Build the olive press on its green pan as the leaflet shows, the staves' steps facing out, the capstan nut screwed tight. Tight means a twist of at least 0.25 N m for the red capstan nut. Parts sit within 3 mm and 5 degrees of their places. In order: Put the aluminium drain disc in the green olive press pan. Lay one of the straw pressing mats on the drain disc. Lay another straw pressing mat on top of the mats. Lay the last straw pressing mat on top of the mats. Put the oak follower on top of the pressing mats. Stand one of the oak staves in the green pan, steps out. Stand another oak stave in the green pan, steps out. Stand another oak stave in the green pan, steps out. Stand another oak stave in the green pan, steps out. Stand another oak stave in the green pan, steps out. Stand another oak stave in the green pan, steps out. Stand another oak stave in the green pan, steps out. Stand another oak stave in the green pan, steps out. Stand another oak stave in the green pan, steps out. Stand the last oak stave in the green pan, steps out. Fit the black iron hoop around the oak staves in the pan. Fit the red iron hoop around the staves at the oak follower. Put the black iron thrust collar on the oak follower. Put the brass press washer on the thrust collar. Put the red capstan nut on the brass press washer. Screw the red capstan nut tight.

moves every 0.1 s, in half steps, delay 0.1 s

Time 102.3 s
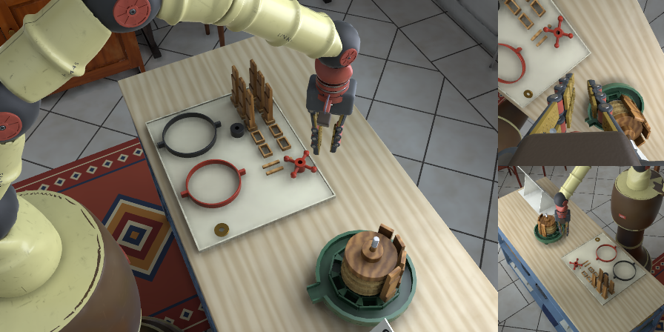C554 R526728437500600499598500482022e448599400

R451516607500470500500
R451516607500472500500
R453518606503472501500
R451518607503472501500
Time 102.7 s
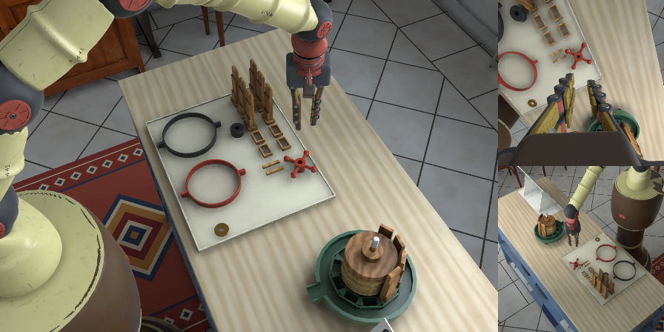C554 R516732459501600499600500503022e445603411

R451518607503470501500
R451516607500470500500
R452518604500470500500
R453520606503472501500
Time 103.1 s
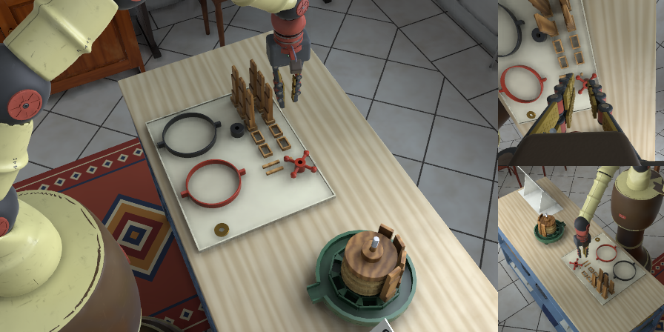C554 R507736481500600499597500524022e442609424

R453522603503474501500
R458524593502478499500
R465528577502486499500
R477530549
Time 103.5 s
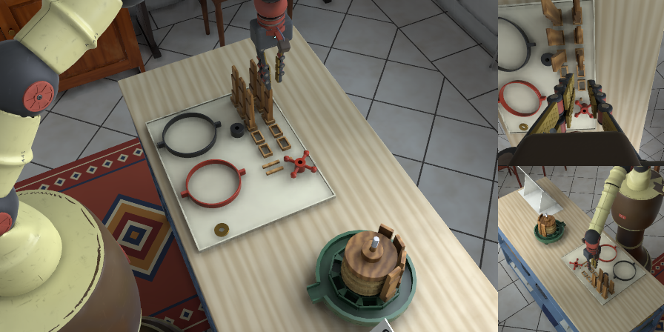C554 R499742501501600499592500539022e439618435

R488526522503498501500
R496514505
Re511498502
hold
